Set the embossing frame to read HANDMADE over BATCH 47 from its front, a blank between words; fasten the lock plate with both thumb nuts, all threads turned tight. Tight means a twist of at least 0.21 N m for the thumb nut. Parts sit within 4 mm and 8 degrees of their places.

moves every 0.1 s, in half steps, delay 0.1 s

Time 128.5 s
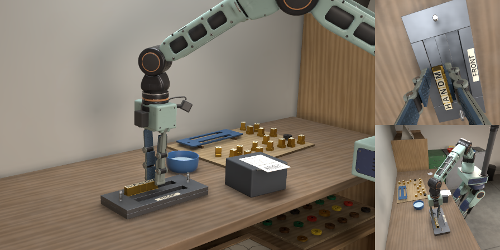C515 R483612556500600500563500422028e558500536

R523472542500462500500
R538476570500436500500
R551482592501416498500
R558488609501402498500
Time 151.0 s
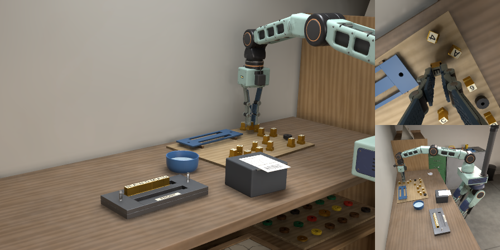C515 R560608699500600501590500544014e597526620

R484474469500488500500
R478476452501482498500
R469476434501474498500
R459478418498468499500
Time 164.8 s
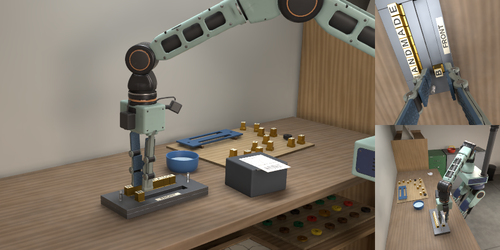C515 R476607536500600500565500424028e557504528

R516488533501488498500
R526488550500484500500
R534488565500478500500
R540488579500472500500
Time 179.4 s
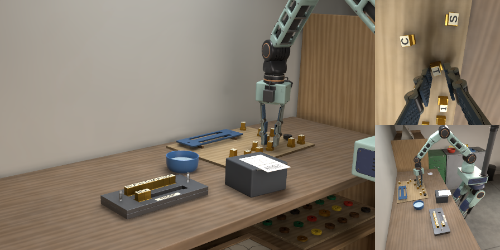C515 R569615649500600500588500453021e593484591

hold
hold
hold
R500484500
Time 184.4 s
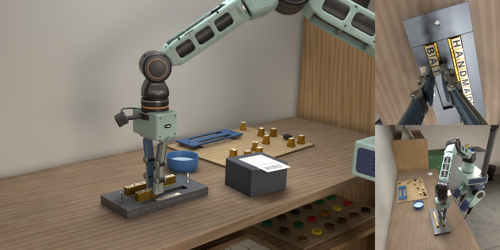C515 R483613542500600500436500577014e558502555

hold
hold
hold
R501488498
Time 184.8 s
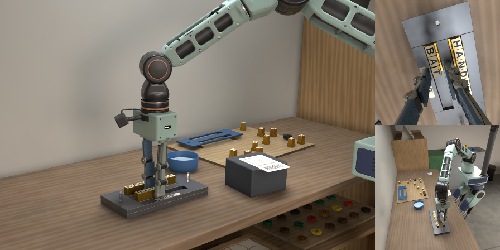C515 R483614542500600500436500577028e558502555

R501468498
R503458504
R505468512
R515482524
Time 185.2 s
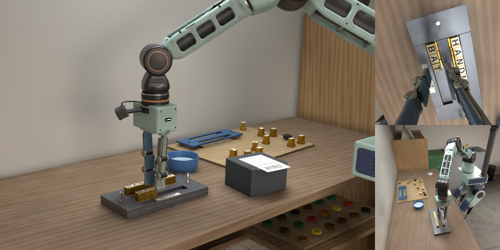C515 R483608542500600500436500577028e560499555

R525486538501498498500
R537486555
R545486569500496500500
R556488583
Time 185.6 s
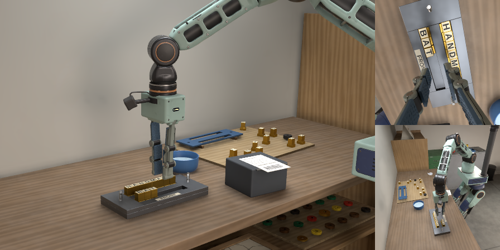C515 R489605550500600501435500576028e565493560

R567488600500496500500
R572490608498494499500
R574494609499494497500
R573498610501494498500
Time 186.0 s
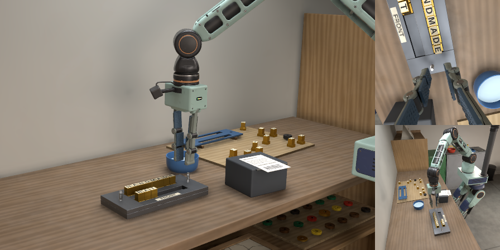C515 R502602570499600500432500574028e576485570

R575500611501494498500
R575498611500494500500
R573500610500494500500
R575500611501494498500
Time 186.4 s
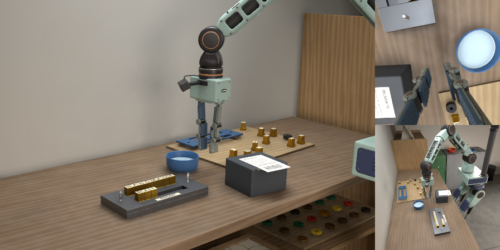C515 R519602594500600500429500570028e588480581

R577500612501494498500
R575498611501494498500
R573500610500494500500
R571502609500496500500
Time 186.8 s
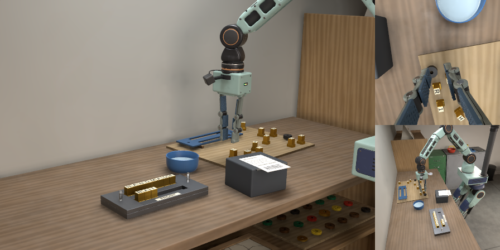C515 R535602619500600500426500567028e599479590

R577502612501496498500
R573504606501494498500
R572508608503494499500
R569512601502494501500
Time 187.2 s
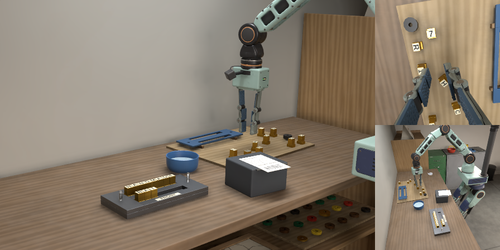C515 R549602640500600500423500564028e608482600

R561514590
R551516576501496498500
R541516560
R530518543502498501500
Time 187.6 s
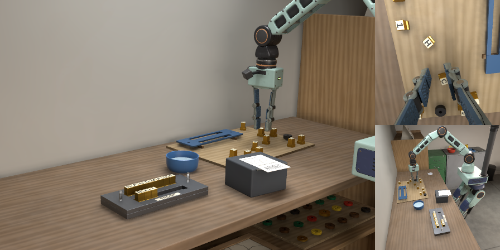C515 R565605662500600499421501561028e615489609

R519520528
R510516516
hold
hold
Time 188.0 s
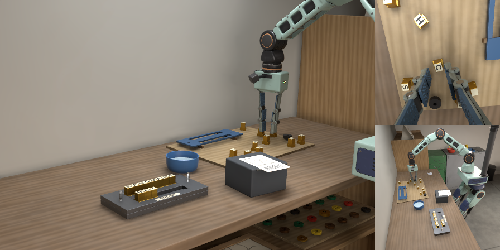C515 R570609669500600500420500560028e617493612

hold
hold
R499512502
R499522502
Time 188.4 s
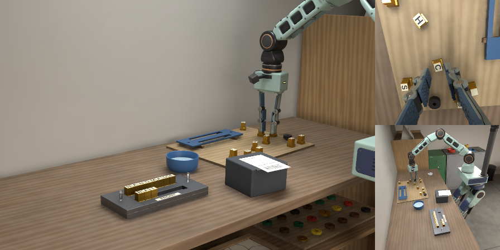C515 R570609669500600500420500560028e617493612

R499526502
R500522500500500500479
R500516500
hold
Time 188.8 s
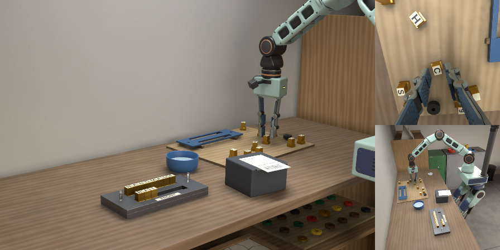C515 R570614670500600500420500560026e616496614

hold
hold
hold
R500494500
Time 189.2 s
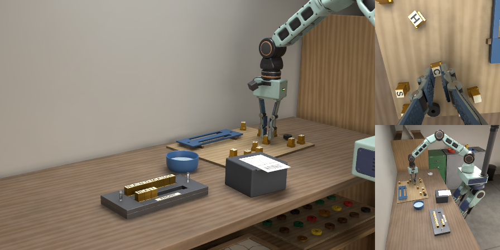C515 R569615670500600500420500560014e616496614

R500470500
R498444499
R495446493
R490464486
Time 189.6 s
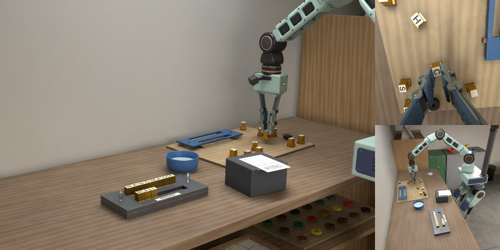C515 R569608670500600500420500560014e617493612

R480476469
R471476456500502500500
R460478438501504498500
R451480425498504499500
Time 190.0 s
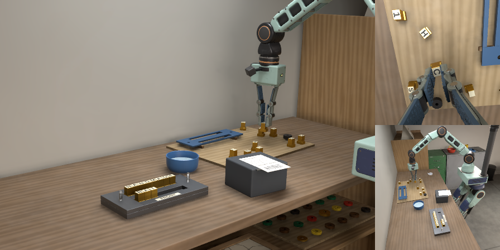C515 R565602663500600501421499561014e616487607

R439482410498506499500
R433486400500506500500
R429490393500506500500
R429494391498506499500e467484465
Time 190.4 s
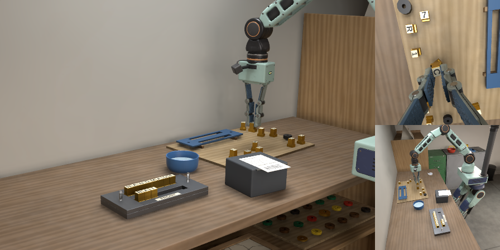C515 R555598648500600501423500563014e610481599

R430498391497506501500
R431500394497506501500
R429500393
R429500393500504500500
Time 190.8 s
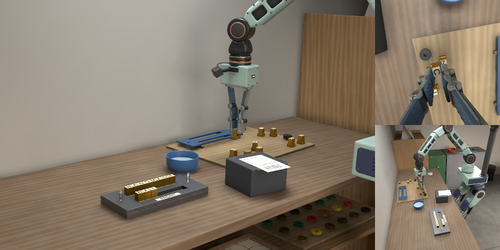C515 R537598621500600500426500567014e602478590

R431500394500506500500
R429500391499506502500
R428500392499506502500
R429500393500506500500
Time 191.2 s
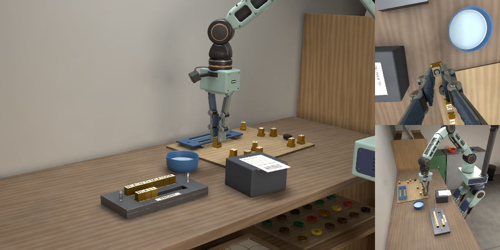C515 R522598598500600501429500570014e591478581

R430502391500506500500
R431504394499506502500
R429506393497506501500
R431510394499504502500
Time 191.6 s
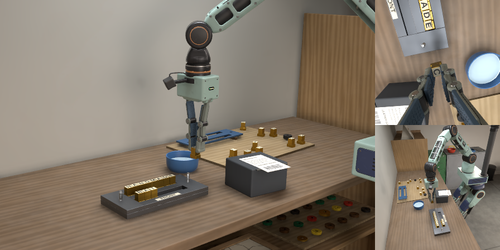C515 R506598575501600501432500573014e580482572

R439514405499504502500
R446512418499504502500
R457514435499504502500
R468516449
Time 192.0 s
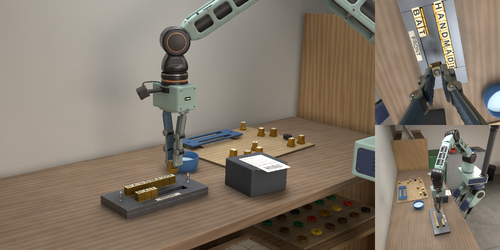C515 R493601554501600500435500576014e568489562

R479518467
R486520479500502500500
R493530492
R496536498
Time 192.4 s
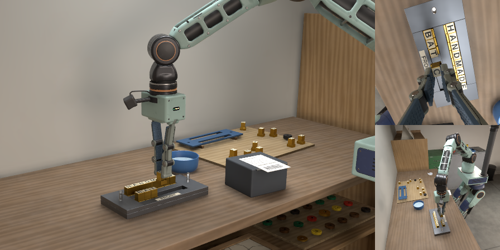C515 R487605545501600500436500577014e563494558

R500524500
hold
hold
hold
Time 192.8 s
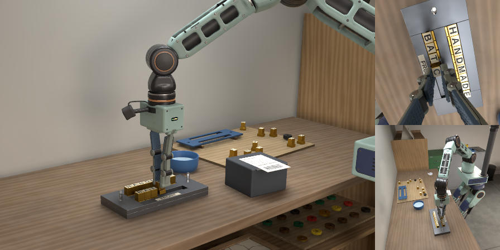C515 R487610545500600500436500577014e562497558

hold
R496500498
R495502497
R495506497
R498508499
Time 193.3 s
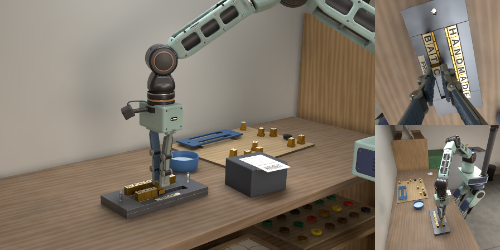C515 R486610545500600500436500577014e561498558

R500510500
R500510500
R500510500
R500510500
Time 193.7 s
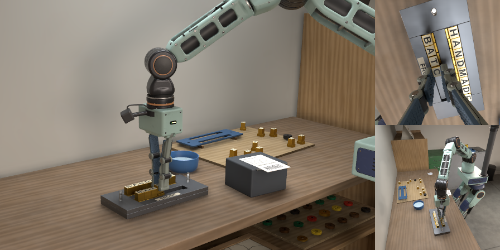C515 R486612545501600500436500577014e560499558

hold
hold
hold
hold
R500502500500500500514
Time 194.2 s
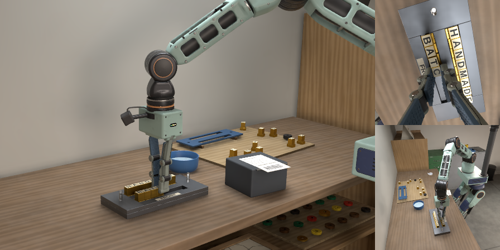C515 R486613545500600500436500577014e560499558

hold
R500502500
hold
R500488500
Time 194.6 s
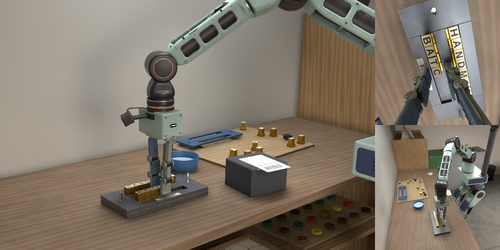C515 R486613545500600500436500577028e560499558

R500468500
R503460504500498500500
R508468511
R517480524500496500500
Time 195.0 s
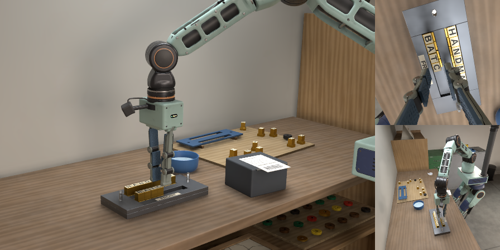C515 R487607545500600500436500577028e562497558

R528484542500492500500
R540484562500490500500
R551486579500486500500
R562488593500484500500
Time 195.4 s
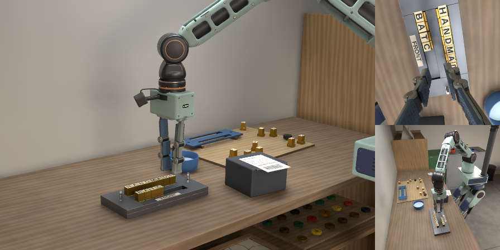C515 R494604556500600501431499572028e567491563

R570490604498484499500
R571492607499482497500
R569496606501482498500
R572500608501482498500
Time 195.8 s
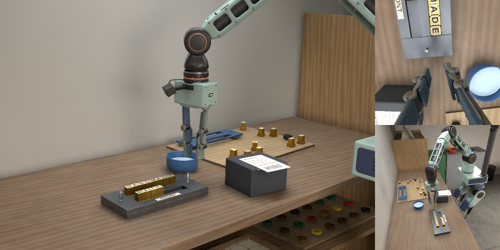C515 R507602575500600500423500564028e579483574

R574500609500482500500
R570500604500482500500
R570500604501482498500
R571500609501482498500
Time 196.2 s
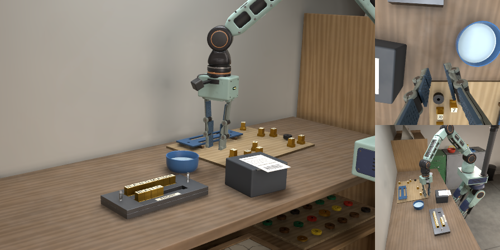C515 R524602601499600500414499551028e591480584

R571500607501482498500
R572502608501482498500
R570504604500482500500
R569508601500484500500
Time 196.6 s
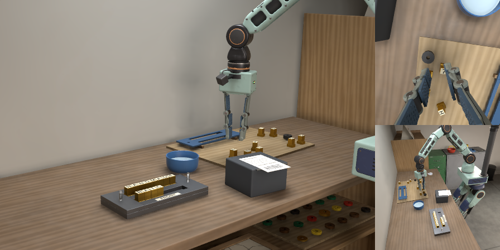C515 R540602624500600500408500539028e603480594

R565512600500484500500
R556518583501486498500
R545520569503488499500
R532520551502492501500
